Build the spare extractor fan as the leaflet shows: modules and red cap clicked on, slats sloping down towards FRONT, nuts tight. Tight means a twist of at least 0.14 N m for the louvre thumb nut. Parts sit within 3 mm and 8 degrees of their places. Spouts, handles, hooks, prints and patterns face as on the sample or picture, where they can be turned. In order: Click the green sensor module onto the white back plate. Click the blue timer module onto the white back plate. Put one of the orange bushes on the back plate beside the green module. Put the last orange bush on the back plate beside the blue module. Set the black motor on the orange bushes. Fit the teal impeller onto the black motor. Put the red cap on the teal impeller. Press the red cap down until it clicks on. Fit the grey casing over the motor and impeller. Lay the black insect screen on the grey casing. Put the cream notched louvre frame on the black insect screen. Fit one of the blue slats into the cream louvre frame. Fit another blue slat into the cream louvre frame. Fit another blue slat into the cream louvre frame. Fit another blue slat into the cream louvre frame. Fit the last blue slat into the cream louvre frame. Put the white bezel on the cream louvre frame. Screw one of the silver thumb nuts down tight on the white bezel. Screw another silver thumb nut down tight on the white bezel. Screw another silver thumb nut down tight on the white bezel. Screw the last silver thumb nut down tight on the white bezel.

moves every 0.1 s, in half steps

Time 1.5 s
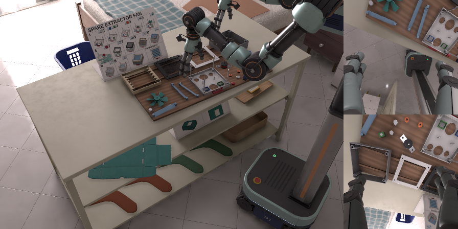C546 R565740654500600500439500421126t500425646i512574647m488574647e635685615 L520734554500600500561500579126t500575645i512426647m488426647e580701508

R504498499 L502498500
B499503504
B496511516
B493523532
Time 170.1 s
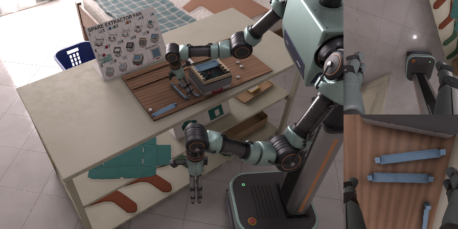C546 R506791585516598511562499422126t500413639i512585640m488586640e576722574 L516757416500600500494500600126t500575645i512426647m488426647e591724422

R500520498
R500524498
R502520500
R502512500
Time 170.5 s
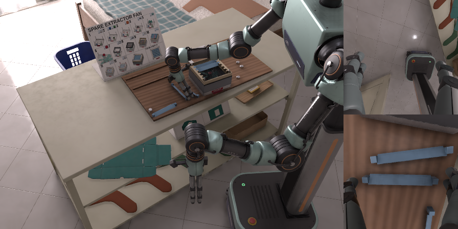C546 R506797584516598511562499422126t500413639i512585640m488586640e575721573 L516757416500600500494500600126t500575645i512426647m488426647e591724422

hold
R502500502
R502498502t500505503i500496503m500496503
Rt500513507i500488507m500488507
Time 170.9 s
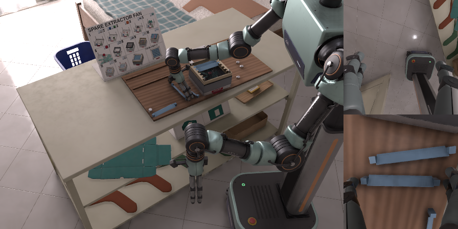C546 R506797584516598511562499422126t500415640i512584641m488584641e574721573 L516757416500600500494500600126t500575645i512426647m488426647e591724421

Ri500488507m500488507
Rt500501501i500498501m500498501
Rt500502501i500500499m500497501
Rt500505502i500499500m500495502
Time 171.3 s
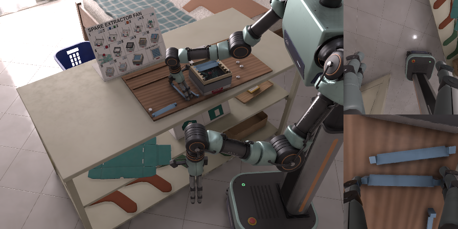C546 R506797585516598511562499422126t500420643i512577644m488580643e574721573 L516757416500600500494500600126t500575645i512426647m488426647e591724421

Rm500495502
Rt500508503i500495502m500492503
Rt500509504i500494503m500489505
hold
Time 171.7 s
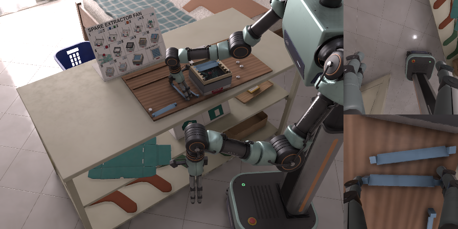C546 R506797585516598511562499422126t500422644i512573646m488580643e574721573 L516757416500600500494500600126t500575645i512426647m488426647e591724421

hold
R504488499
R504476499498502500500
R502462502500506500500
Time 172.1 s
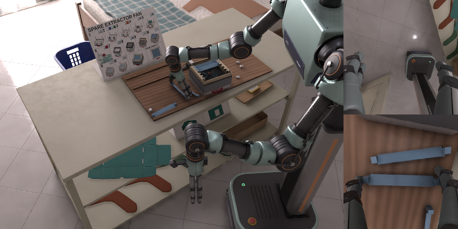C546 R506795584516598510562498421126t500422644i512570648m488580644e575722574 L516757416500600500494500600126t500575645i512426647m488426647e591724421

R500450502500510500500
R500442500500524500500
R502438502500540500500
R510428506500556500500
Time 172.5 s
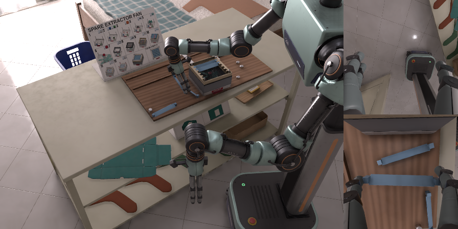C546 R506782585517598507543499410126t500422644i512570648m488580644e576721576 L516757416500600500494500600126t500575645i512426647m488426647e591724421

R519424510500564500500
R537430518500566500500
R553444525500566500500
R567462532500568500500
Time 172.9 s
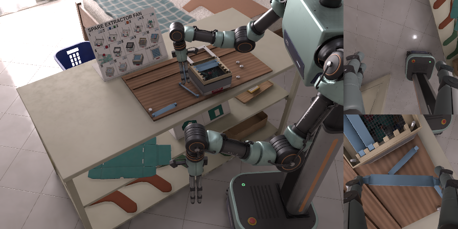C546 R515768589518598498494499400126t500422644i512570648m488580644e582722586 L516757416500600500494500600126t500575645i512426647m488426647e591724421

R575478534498568498500t500507503m500487505
R578494536498568498500
R578502538500568500500
R580506538500568500500
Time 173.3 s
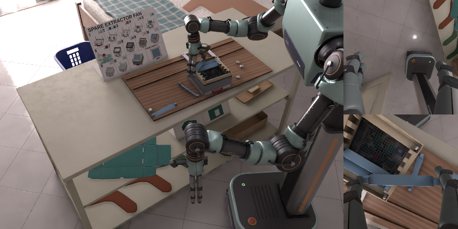C546 R531768597514598490447499415126t500422644i512570648m488580644e599719605 L516757417500600500494500600126t500575645i512426647m488426647e591724421

R577508534498566500500
R570510529498560500500
R561512525498554500500
R545512517498538500500
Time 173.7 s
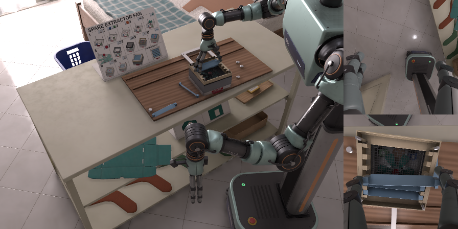C546 R545770603508598484417498444126t500422644i512570648m488580644e617704625 L516757417500600500494500600126t500575645i512426647m488426647e591724421

R525512509500520498500
R511506504500508498500
hold
R502498500
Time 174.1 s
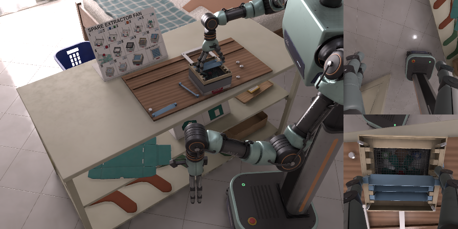C546 R547772604508598483414499449126t500422644i512570648m488580644e619699628 L516757416500600500494500600126t500575645i512426647m488426647e591724422

hold
hold
R502500500502500498500
R502504500501500496500
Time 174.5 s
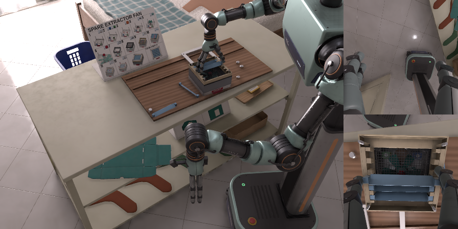C546 R547772604509598484414500449126t500422644i512570648m488580644e619700628 L516757417500600500494500600126t500575645i512426647m488426647e591724422

R502506500502500498500
R500504500
R500502498
R500500498
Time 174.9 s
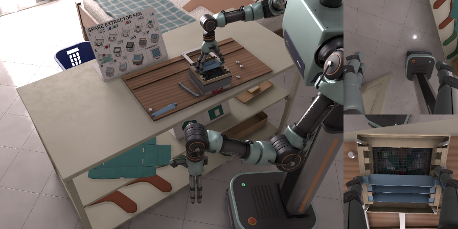C546 R546773604510598484414501449126t500422644i512570648m488580644e618703626 L516757417500600500494500600126t500575645i512426647m488426647e591724422

R502500498498500502500
R502502500497500505500
R504500499
hold
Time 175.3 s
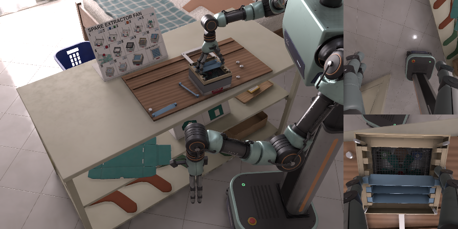C546 R546774604508598483414498449126t500422644i512570648m488580644e619702627 L516757417500600500494500600126t500575645i512426647m488426647e591724422

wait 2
Rt500503501m500493503
Rt500501500m500500501
R502498500t500499499i500502500m500502499
Rt500497499i500503499m500503498
